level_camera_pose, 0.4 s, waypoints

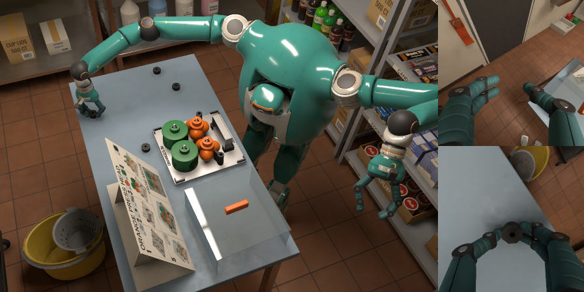R -469 1358 1194, 0 100 1, -97 0 24, 26, tips 0 -21 145, 12 22 146, -12 22 147. L 432 997 563, -24 74 -63, -94 -1 34, 39, tips 0 29 146, 12 -27 147, -12 -27 147. Base. Camera 1376, 3 79 61, 100 -3 0
R383840549500600501403500524026t500500500i500500500m500500500 L608749391476574437406499534039t500500500i500500500m500500500 B500500500

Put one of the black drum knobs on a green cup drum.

R384833547486599496404487524011t500516494i500487496m500488496 L608749391476574437406499534040
